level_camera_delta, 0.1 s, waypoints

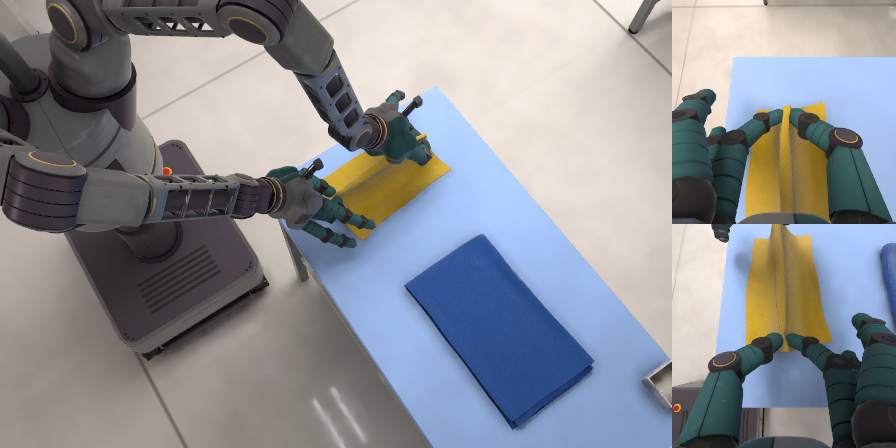R -82 1528 693, 53 78 33, 54 -1 -84, 2, tips 0 -16 231, 37 124 232, 0 14 234, -37 123 233. L 145 1528 859, 50 79 37, 56 3 -83, 2, tips 0 22 232, 37 -124 232, 0 -9 234, -37 -124 232. Camera 2396, -4 93 37, 100 5 0

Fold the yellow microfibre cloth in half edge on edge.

R470440540502500501498t500519492i500500500m500469485r500500500 L480450540511501506498t500478491i500500500m500529485r500500500
